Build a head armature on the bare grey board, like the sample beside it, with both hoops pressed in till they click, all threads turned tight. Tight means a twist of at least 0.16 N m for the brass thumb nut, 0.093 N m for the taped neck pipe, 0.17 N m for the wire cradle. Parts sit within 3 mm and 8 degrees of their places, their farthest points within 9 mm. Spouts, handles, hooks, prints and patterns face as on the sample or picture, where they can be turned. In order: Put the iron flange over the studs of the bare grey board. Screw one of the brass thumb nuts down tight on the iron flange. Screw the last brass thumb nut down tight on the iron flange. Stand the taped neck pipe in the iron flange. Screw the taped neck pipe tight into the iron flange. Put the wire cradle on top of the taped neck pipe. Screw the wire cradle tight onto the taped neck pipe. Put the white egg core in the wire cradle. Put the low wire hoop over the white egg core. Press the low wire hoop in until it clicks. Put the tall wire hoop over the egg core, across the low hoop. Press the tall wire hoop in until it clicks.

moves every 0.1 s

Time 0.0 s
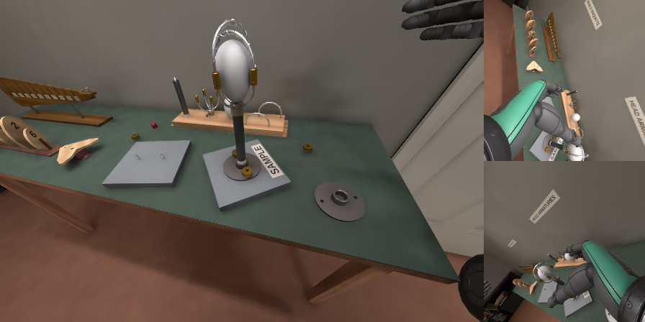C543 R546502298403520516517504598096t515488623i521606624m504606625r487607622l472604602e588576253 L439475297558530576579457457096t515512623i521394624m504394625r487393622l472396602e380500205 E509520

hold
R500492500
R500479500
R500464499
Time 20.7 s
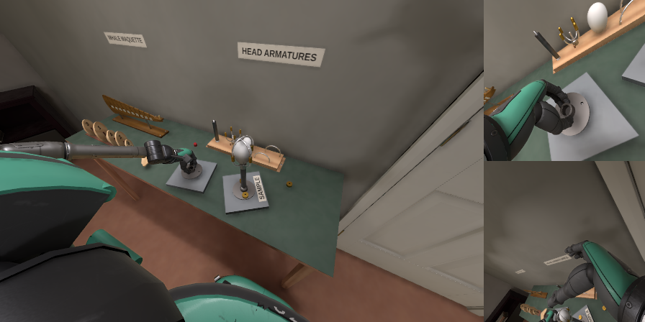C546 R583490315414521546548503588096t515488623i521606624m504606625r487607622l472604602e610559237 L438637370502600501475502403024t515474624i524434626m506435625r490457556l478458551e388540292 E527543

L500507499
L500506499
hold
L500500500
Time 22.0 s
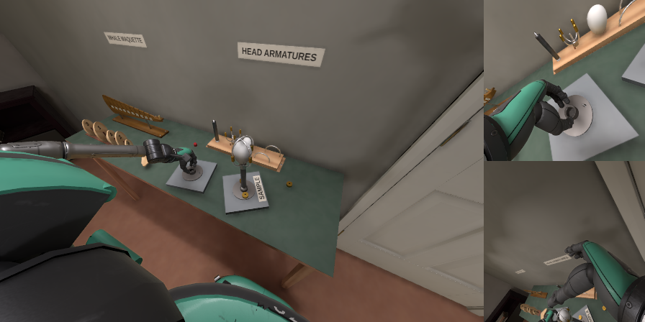C546 R583490315414521546548503588096t515488623i521606624m504606625r487607622l472604602e610559237 L438635370502600501474502403028t514476624i524433626m506433625r490457556l478458551e388539291 E527543

L499490500t500508500i500491500m500491500r500502504
L500496500500500500500t500506500r500501504l501502505
L500500500r500501507l500501504
Lm501498500l501501506
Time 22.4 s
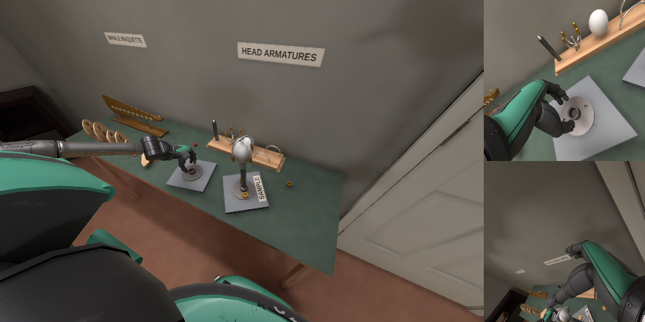C546 R583490315414521546548503588096t515488623i521606624m504606625r487607622l472604602e610559237 L438632370502600501475502403043t515483624i524424626m506425625r490459561l478460554e387539290 E527543

Lr500501505l500501504
Lr500500502l501501503
L500500501500499500500t500499500i500501500m500501500r500500502l500500502
L500499509500496500500
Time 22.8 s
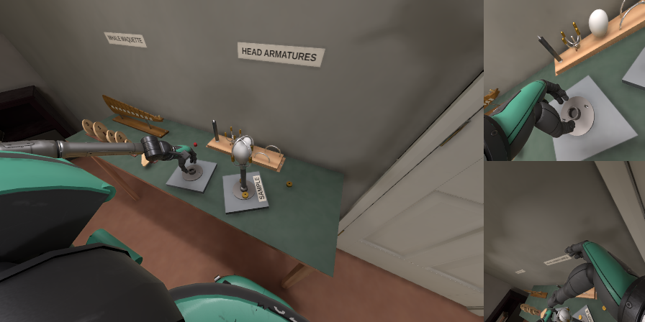C546 R583490315414521546548503588096t515488623i521606624m504606625r487607622l472604602e610559237 L438632370502600501475502403044t515483624i524424626m507424625r490460565l479461559e387539290 E527543

L500499520500492500500l500500501
L500499533500486500500
L498500542500482501500
L494500547499480501500e525505533
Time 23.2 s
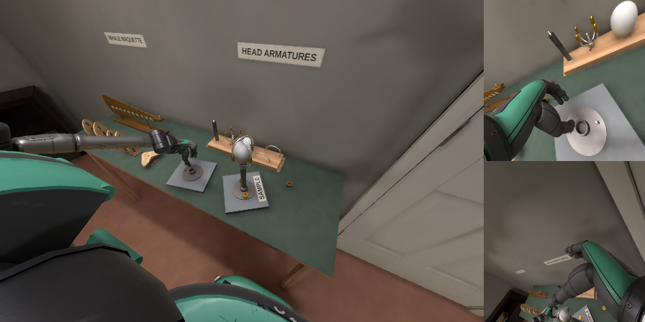C546 R583490315414521546548503588096t515488623i521606624m504606625r487607622l472604602e610559237 L437632382502600501492501400043t515482624i524424626m506425625r490460566l479461560e392541298 E527543

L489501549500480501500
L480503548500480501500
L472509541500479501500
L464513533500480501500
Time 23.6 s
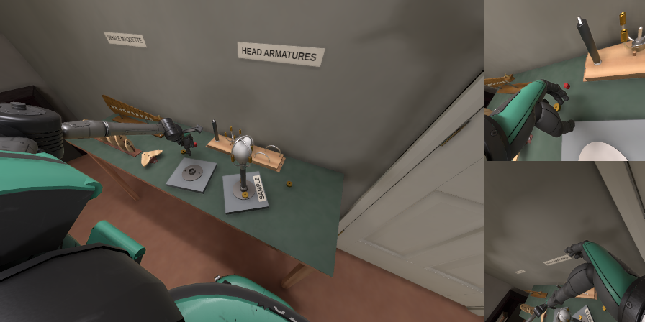C546 R583490315414521546548503588096t515488623i521606624m504606625r487607622l472604602e610559237 L430634400502600500520500402042t515482624i524425626m506425625r490460566l479461560e403543309 E527543

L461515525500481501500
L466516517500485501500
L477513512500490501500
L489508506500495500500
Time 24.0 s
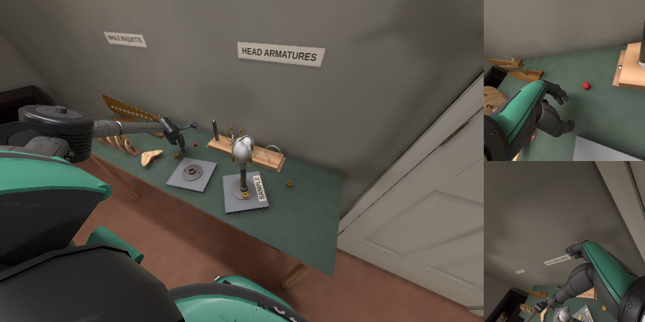C546 R583490315414521546548503588096t515488623i521606624m504606625r487607622l472604602e610559237 L418640408501600500540499408042t515482624i524425626m506425625r490460566l479461560e411548314 E527543

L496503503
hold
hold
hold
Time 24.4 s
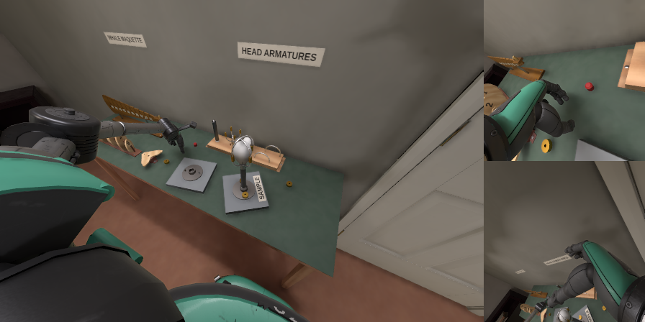C546 R583490315414521546548503588096t515488623i521606624m504606625r487607622l472604602e610559237 L417640409501600500541499409042t515482624i524425626m506425625r490460566l479461560e412549315 E527543

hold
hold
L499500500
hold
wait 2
